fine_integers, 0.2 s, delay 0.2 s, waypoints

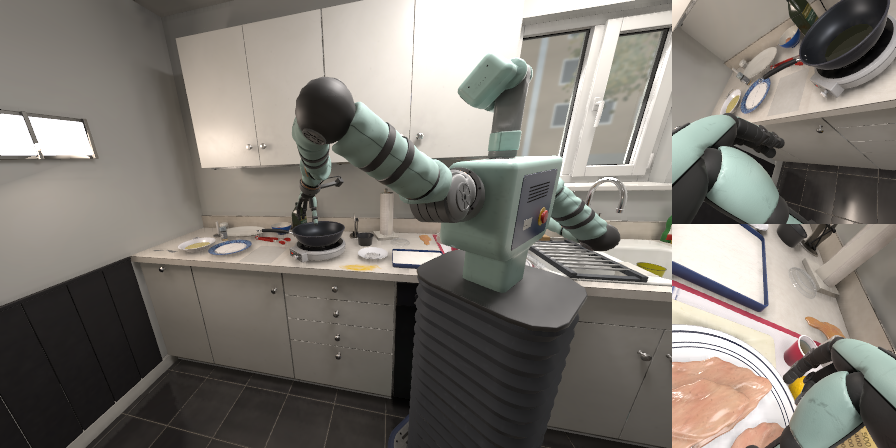R 172 -499 100, -4 -1 -100, 99 11 -4, 43, tips 13 1 102, 13 76 103, 5 37 63. L 395 361 332, 0 0 -100, -100 0 0, 81, tips 13 10 103, 18 -89 104, 3 -89 105. Base. Camera -273 699 527, 80 -54 -28, -57 -82 -5
17218,-49949,9962,-20781,-23232,460,4260,1276,126,10167,1279,7632,10331,514,3660,6284,39462,36133,33241,-22234,22189,19,8060,1278,1031,10332,1779,-8900,10427,344,-8949,10526,0,0,0

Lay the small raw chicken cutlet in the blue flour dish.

17639,-48649,6149,-18877,-24546,984,3035,1276,1126,9067,1279,6732,9131,507,3649,6337,39487,36134,33283,-22229,22192,3,8060,1278,1031,10332,1779,-8900,10427,344,-8949,10526,-29,-24,0
